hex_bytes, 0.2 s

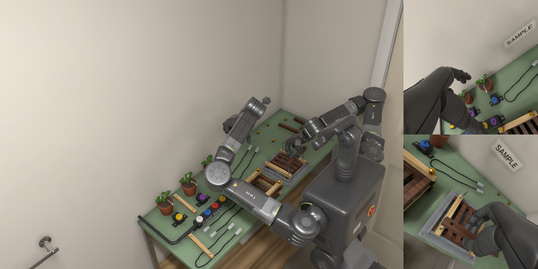R 314 1269 1338, 10 99 -7, -71 12 70, 12, tips 14 33 124, 23 61 125, 6 61 126, -10 43 56, -22 42 51. L 53 1063 1275, 0 100 0, 71 0 -70, 96, tips 15 12 123, 23 -106 124, 6 -106 125, -10 -40 66, -21 -39 60. Base. Camera 1391, -6 63 77, 100 10 0

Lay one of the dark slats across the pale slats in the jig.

7FF8068488067FB807FFF800800800800800800800800800800800800800800800800800800800800800000800800800800800800800800800800800800800800800800800800
